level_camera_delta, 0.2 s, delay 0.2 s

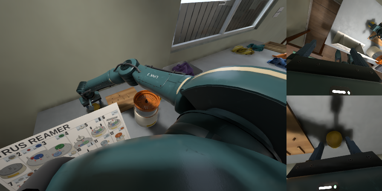R -345 552 405, -17 97 19, -79 -2 -61, 70. L -552 132 64, 0 100 0, 74 0 67, 110. Base. Head -42 48. Camera 1384, 0 74 67, 100 0 0

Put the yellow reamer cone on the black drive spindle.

R500510500500500500460 L500500500 B500500500
